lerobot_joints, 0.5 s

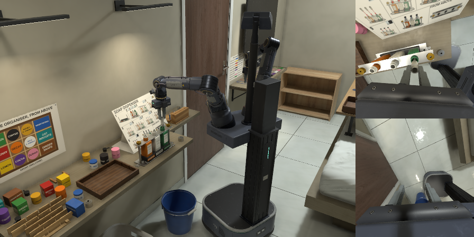R joints 34 15 8 95 -22 63 70, 401 -440 197, 0 0 -100, -100 -4 0, 55. L joints -38 -38 -67 102 -53 85 -24, 172 552 223, 0 0 -100, 5 -100 0, 19. Torso joints 580. Base. Camera -1305 1409 982, 76 -50 -41, -56 -83 -2
{"right_j1.pos": 33.7, "right_j2.pos": 15.2, "right_j3.pos": 8.2, "right_j4.pos": 94.5, "right_j5.pos": -22.3, "right_j6.pos": 63.1, "right_j7.pos": 70.4, "right_grip.pos": 50, "left_j1.pos": -37.6, "left_j2.pos": -38.3, "left_j3.pos": -67.4, "left_j4.pos": 102.4, "left_j5.pos": -52.8, "left_j6.pos": 84.7, "left_j7.pos": -23.9, "left_grip.pos": 17, "t1.pos": 579.9, "forward.pos": 0.0, "left.pos": 0.0, "turn_left.pos": 0.0}

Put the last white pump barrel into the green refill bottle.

{"right_j1.pos": 33.7, "right_j2.pos": 15.2, "right_j3.pos": 8.2, "right_j4.pos": 94.5, "right_j5.pos": -22.3, "right_j6.pos": 63.1, "right_j7.pos": 70.4, "right_grip.pos": 50, "left_j1.pos": -38.5, "left_j2.pos": -38.7, "left_j3.pos": -69.5, "left_j4.pos": 103.5, "left_j5.pos": -53.8, "left_j6.pos": 82.8, "left_j7.pos": -23.3, "left_grip.pos": 0, "t1.pos": 579.9, "forward.pos": 0.1, "left.pos": 0.0, "turn_left.pos": 0.0}
